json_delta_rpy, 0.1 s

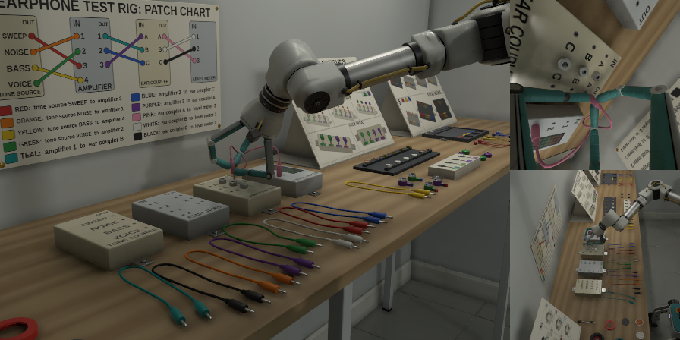R 782 -264 39, 60 -1 -80, 80 -1 60, 10, tips 0 -16 166, 9 4 166, -8 3 166. Base. Camera 68 509 318, 62 -75 -25, -77 -64 0

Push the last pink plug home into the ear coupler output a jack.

{"arm": {"position": {"x": -1.1, "y": 0.0, "z": -2.0}, "grip": 0.00}}
